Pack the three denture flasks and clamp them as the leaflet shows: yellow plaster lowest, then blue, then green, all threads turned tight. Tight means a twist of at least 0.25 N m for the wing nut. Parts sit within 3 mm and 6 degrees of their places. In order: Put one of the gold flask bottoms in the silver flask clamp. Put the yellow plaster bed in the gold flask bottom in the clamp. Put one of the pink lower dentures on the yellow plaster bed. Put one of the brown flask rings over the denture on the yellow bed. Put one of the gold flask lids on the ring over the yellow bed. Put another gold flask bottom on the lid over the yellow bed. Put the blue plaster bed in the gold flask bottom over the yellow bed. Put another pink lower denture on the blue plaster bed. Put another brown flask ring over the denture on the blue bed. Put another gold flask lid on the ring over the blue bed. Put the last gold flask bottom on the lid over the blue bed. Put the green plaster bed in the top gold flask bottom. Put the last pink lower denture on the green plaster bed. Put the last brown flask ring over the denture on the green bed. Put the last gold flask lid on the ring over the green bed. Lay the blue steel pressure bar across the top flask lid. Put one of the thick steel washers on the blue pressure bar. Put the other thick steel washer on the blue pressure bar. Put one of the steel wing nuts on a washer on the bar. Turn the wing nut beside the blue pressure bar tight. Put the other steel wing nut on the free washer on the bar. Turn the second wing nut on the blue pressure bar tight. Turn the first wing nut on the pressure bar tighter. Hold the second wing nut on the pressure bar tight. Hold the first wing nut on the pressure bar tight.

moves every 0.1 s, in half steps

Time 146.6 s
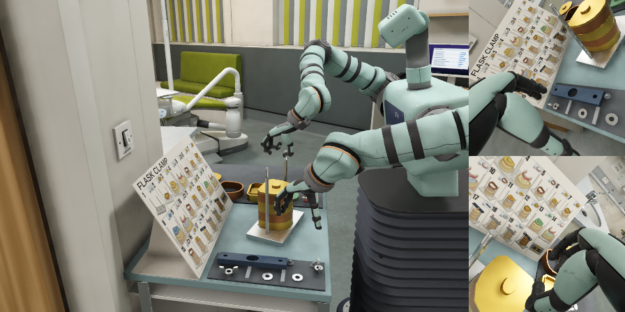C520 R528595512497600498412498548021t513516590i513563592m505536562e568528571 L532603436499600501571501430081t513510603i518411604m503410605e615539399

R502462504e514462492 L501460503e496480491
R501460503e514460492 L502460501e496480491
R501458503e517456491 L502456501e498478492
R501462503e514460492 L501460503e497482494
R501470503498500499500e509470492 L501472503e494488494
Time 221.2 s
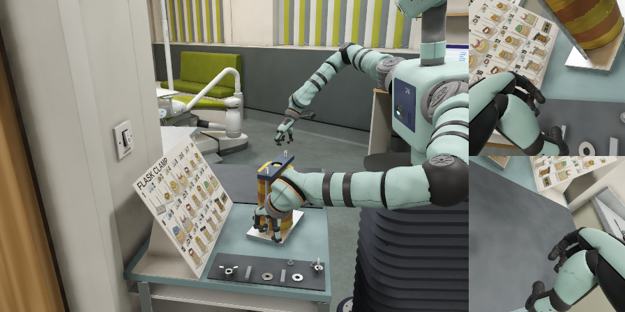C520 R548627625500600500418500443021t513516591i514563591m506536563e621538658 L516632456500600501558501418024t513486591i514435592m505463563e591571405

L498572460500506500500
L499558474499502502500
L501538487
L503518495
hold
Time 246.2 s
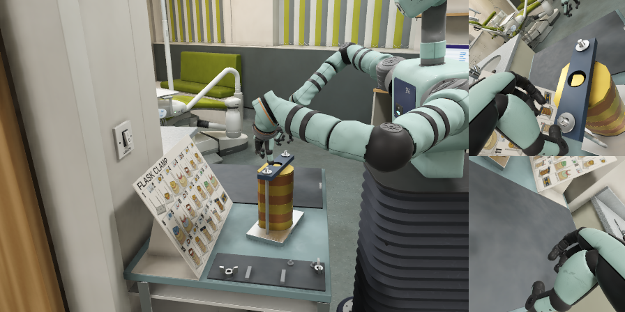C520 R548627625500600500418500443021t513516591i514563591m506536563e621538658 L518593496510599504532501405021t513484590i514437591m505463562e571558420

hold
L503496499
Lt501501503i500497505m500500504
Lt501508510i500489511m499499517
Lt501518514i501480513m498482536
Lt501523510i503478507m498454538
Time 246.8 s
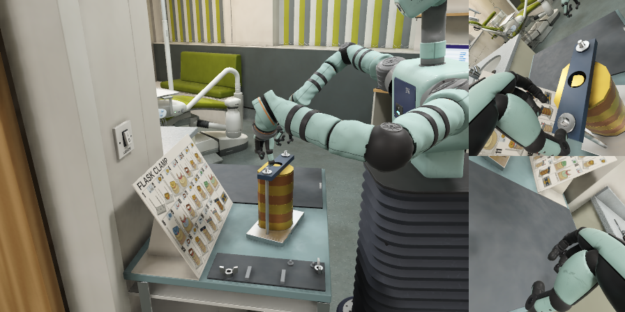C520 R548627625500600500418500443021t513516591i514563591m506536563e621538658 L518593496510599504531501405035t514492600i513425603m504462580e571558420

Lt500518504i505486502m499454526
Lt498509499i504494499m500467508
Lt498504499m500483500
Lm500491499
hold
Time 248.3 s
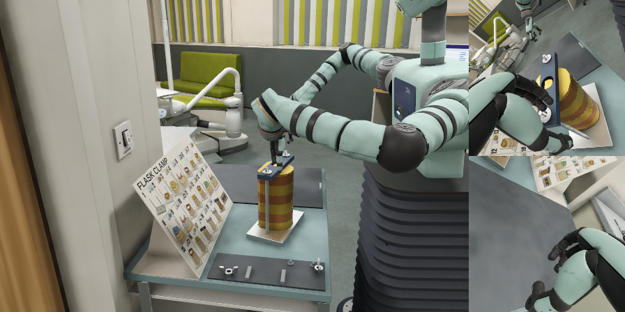C520 R548627625500600500418500443021t513516591i514563591m506536563e621538658 L526591484509600500495501400044t513492604i518435605m503435605e575557416

L520520472500536500500t500492500i500506500
L521522475499536502500t500499500i500502500m500502500
L520524477499536502500t500497500
L518526476500536500500t500489498i500506498m500504499
L517528478500534500500t500498500i500499500m501500500
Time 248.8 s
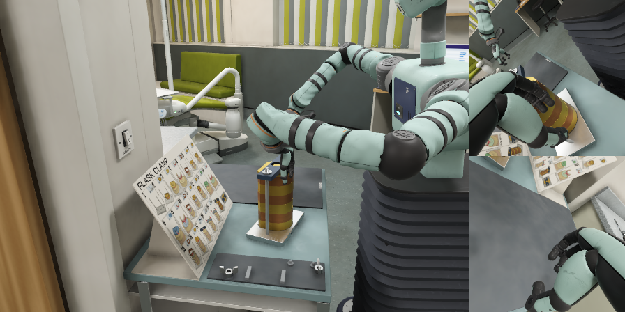C520 R548627625500600500418500443021t513516591i514563591m506536563e621538658 L531599477507600498461501408029t513481604i518441605m503439605e575561416

L517528478499534502500t499500500m500499500
L516528479499536502500t500504501
L516530479500536500500
L515530481502536501500
L516530479502536501500
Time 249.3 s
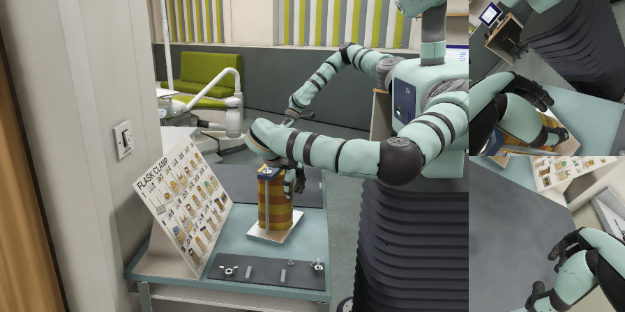C520 R548627625500600500418500443021t513516591i514563591m506536563e621538658 L535608472505600497432501427035t513484605i518437605m503437605e575564417

L516530479500536500500
L516528479499536502500
L517526478501534503500
L519528479502534501500
L519528479500536500500
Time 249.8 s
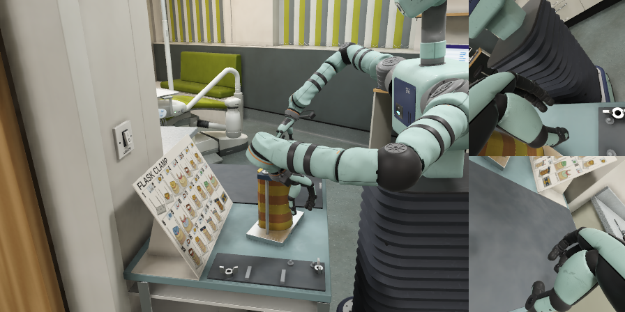C520 R548627625500600500418500443021t513516591i514563591m506536563e621538658 L539616466503600497411501454035t513484605i518437605m503437605e575568418

L517528478500536500500
L516528479502536501500
L516530479502536501500
L516530479502536501500
L516530479502534501500e500502500
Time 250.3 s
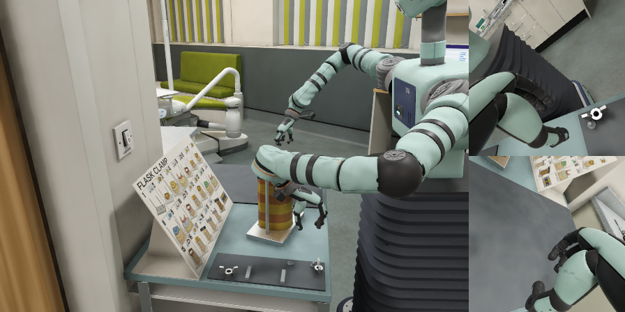C520 R548627625500600500418500443021t513516591i514563591m506536563e621538658 L544625460501600498401501487035t513484605i518437605m503437605e576571418

L516530479502534501500e498496499
L516532479502534501500e500502500
L519542474500530500500
L521552471500522500500
L517548478500512500500
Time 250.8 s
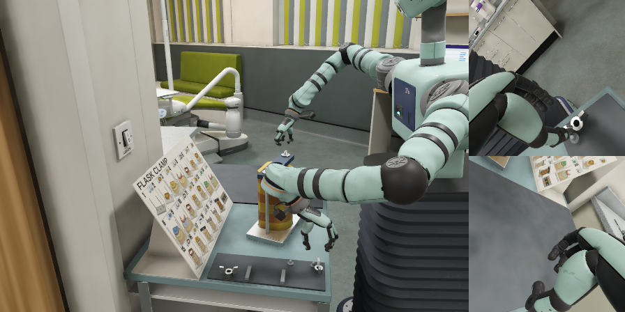C520 R548627625500600500418500443021t513516591i514563591m506536563e621538658 L548638454501600499401501513035t513484605i518437605m503437605e578575417

L511536485
L507520492
hold
hold
hold
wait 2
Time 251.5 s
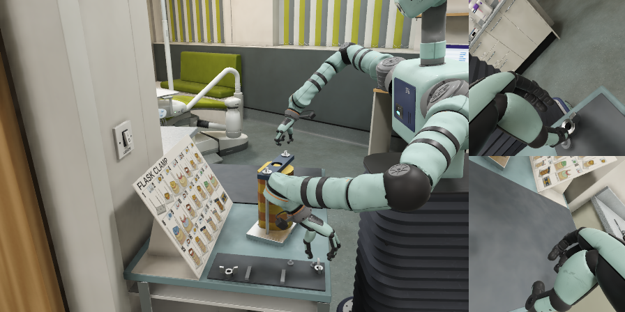C520 R548627625500600500418500443021t513516591i514563591m506536563e621538658 L549642453501600499401501514035t513484605i518437605m503437605e580578417

L501510503502500501500
L500524504503500502500
L500532504
L502536501
L503532499
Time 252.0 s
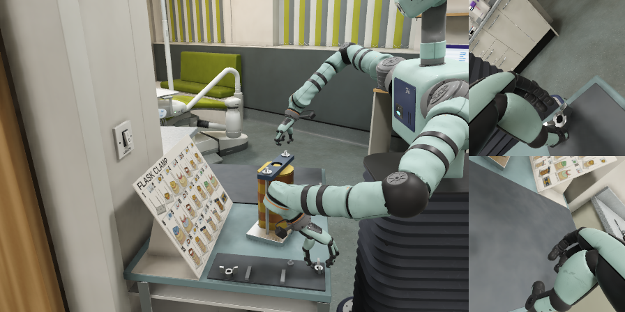C520 R548627625500600500418500443021t513516591i514563591m506536563e621538658 L549649453501600500401501514035t513484605i518437605m503437605e581584419

L503522499
hold
L500500500
hold
L503498499t500493500i500505500m500505500
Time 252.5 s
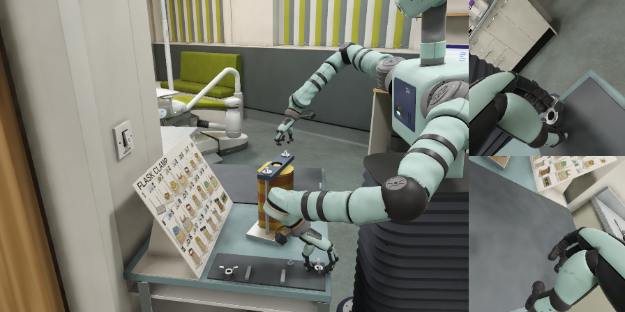C520 R548627625500600500418500443021t513516591i514563591m506536563e621538658 L549652454500600500401500514035t513484605i518437605m503437605e581586420

hold
Li500505500
Lt500494500i500505500m500505500
Lt500495500i500505500m500505500
Lt500495500i500505500m500505500
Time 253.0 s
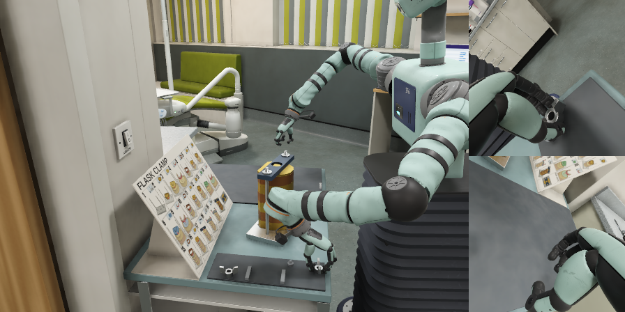C520 R548627625500600500418500443021t513516591i514563591m506536563e621538658 L549652453500600500401500514019t513477605i518445606m503445605e582586420

Lt500494499i500506500m500505500
Li500501499m500505500
Lt500498499i500500499m500503500
Lt500492498i500506498m500501499
Lt501486496i499510498m500502498
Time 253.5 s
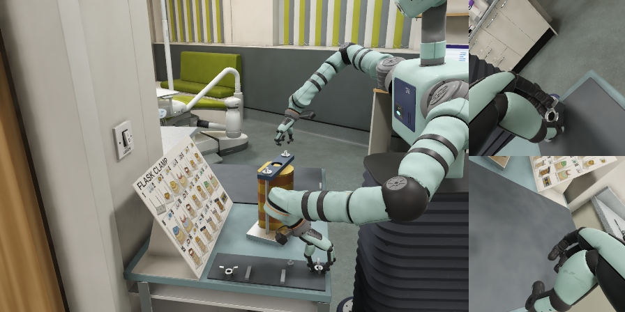C520 R548627625500600500418500443021t513516591i514563591m506536563e621538658 L549652453500600500401500514016t513476605i518447605m503448605e582586420

Lm500503498
Li499508498
hold
hold
L502478501
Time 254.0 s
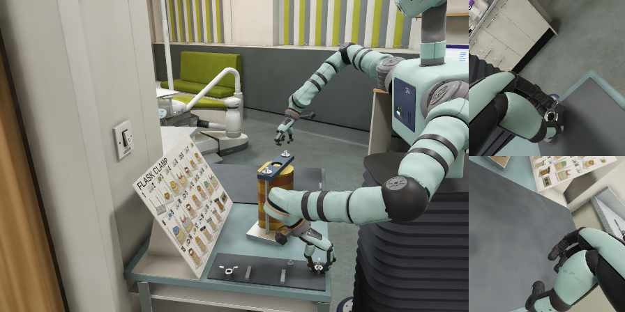C520 R548627625500600500418500443021t513516591i514563591m506536563e621538658 L549652454500600500401500514015t513475605i517448606m503448605e582586420

L501458503500498500500
L498440515500490500500i500508497
L499428530500480500500t502485496i500509497m501504499
L500432539500472500500t502484495i500510496m501505498
L499440546500468500500t502483495
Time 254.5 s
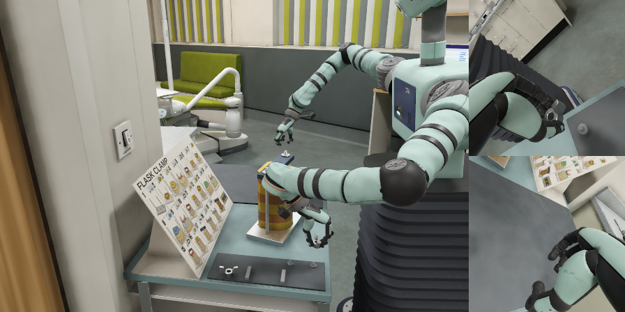C520 R548627625500600500418500443021t513516591i514563591m506536563e621538658 L548635461499600500400499497014t513474605i518448605m504447605e578576418

L498444547503466499500
L497446545503464499500i499510497e491486504
L498446547501464498500
L497448549501464498500
L497448549500464500500
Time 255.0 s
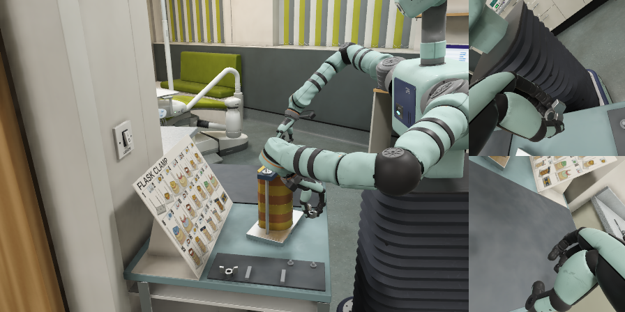C520 R548627625500600500418500443021t513516591i514563591m506536563e621538658 L547621474500600500407500464014t513474605i519448606m504447605e575570418

L498448547502464501500
L500448548503464499500
L499448550503464499500
L497448549502464501500
L497450549500464500500
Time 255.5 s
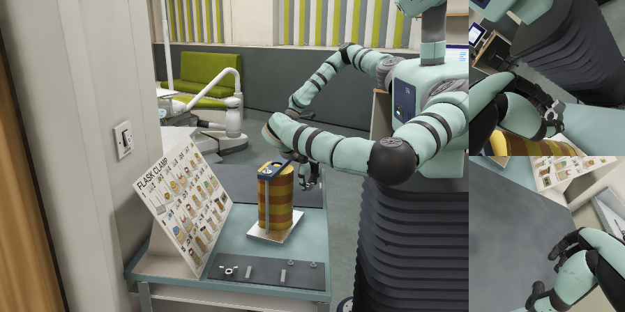C520 R548627625500600500418500443021t513516591i514563591m506536563e621538658 L546607488500600500424500435014t513474605i519448606m504447605e573565419

L496450551500464500500
L495450553503464499500
L493452552503464499500
L491454552502466501500
L490456554502466501500
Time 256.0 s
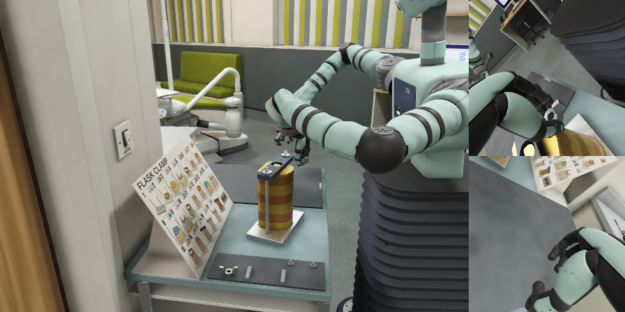C520 R548627625500600500418500443021t513516591i514563591m506536563e621538658 L544595503500600500450500413014t513474605i519448606m504447605e569561423

L488460558502464501500
L486466561502464501500
L486472565502466501500
L483486573502476501500
L481500577502486501500t503484495i498511496m500506498
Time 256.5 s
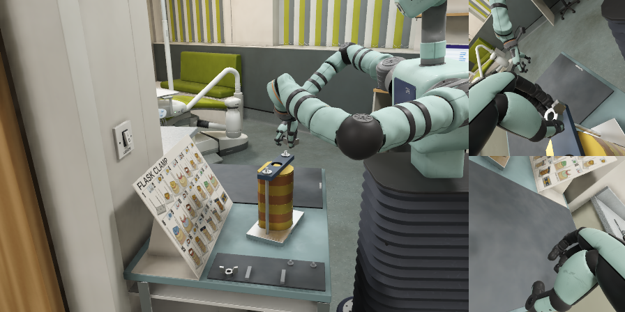C520 R548627625500600500418500443021t513516591i514563591m506536563e621538658 L539589522501600500476500403014t513474605i519448606m504447605e562557433

L488516558
L494522531501498503500
L498514511
Lt502486496i500510497m500504498
Lt501489496i500508497
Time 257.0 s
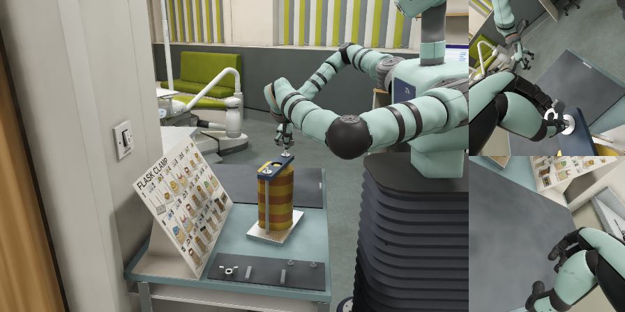C520 R548627625500600500418500443021t513516591i514563591m506536563e621538658 L537592529500600500478500402014t514474605i517448606m503448605e559559441

L503498499
hold
L498500499501500498500i500508498m500503499
L497502498500500496500
L499506497
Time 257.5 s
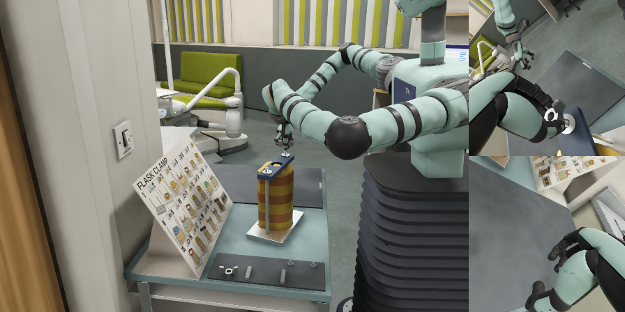C520 R548627625500600500418500443021t513516591i514563591m506536563e621538658 L537593529502600500478501402014t514475604i518448606m503448605e559560441

L502508497
L502508497
L502508497
L501508498t500488497
L501506498
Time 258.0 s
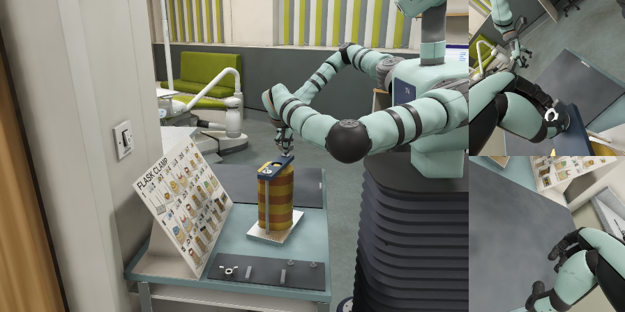C520 R548627625500600500418500443021t513516591i514563591m506536563e621538658 L537596529502600500478501402015t514475605i518448606m503448605e559562441

L503502499
Lt500486496i499509497
Lt500484495m500504498
Lt500483494i499510496
Lt500487496i499508497
Lt500496499i500502499m500501500
Lt500501500i500499500m500499500
Lt500501500i500498500m500498500
Lt500501500i500498500m500497500
Lt500502500i500497500m500497500
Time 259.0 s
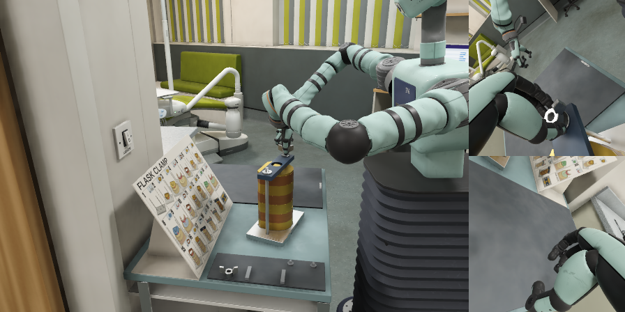C520 R548627625500600500418500443021t513516591i514563591m506536563e621538658 L537597529502600500478501402019t514478605i518446605m503446604e559562441

Lt500505499i500493500m500494500
Lt499506499i500493500m500494500
Lt499504500m501495501
Lt499501500i500498500
Lt499502500i500497500m500496500
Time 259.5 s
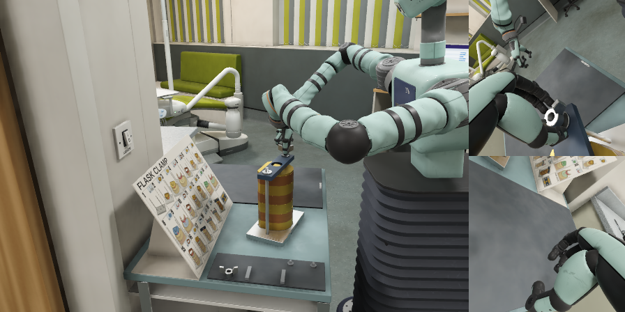C520 R548627625500600500418500443021t513516591i514563591m506536563e621538658 L537597529502600500478501402031t513483604i518439605m504440605e559562441

L502492497t500507500i500492500m500491500
L501488498t500508500i500492500m500491500
L501488505499500502500i500494500
L501490514500500504500
L488494521
